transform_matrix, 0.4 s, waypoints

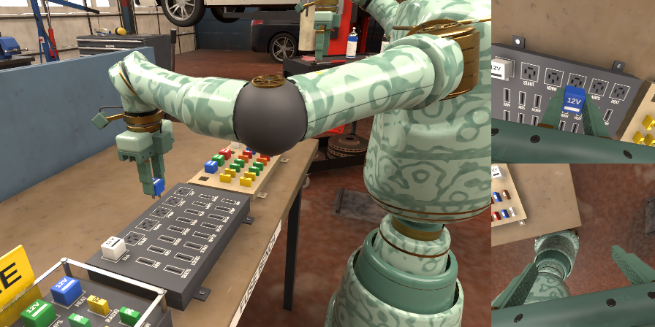R 330 -241 300, 0 0 -100, 0 -100 0, 110. L 549 378 112, -1 0 -100, 0 -100 0, 27. Base. Camera 172 838 427, 33 -84 -43, -93 -36 -1
right matrix: 1.000 0.000 -0.001 0.330 0.000 -1.000 0.001 -0.241 -0.001 -0.001 -1.000 0.300; gripper: 0.110
left matrix: 1.000 0.003 -0.010 0.549 0.003 -1.000 -0.002 0.378 -0.010 0.002 -1.000 0.112; gripper: 0.027
base: 0.000 0.000 0.000

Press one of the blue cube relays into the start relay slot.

right matrix: 1.000 0.000 -0.001 0.331 0.000 -1.000 0.000 -0.241 -0.001 0.000 -1.000 0.300
left matrix: 1.000 0.001 0.000 0.549 0.001 -1.000 0.000 0.454 0.000 0.000 -1.000 0.095; gripper: 0.000
base: 0.000 0.000 0.001
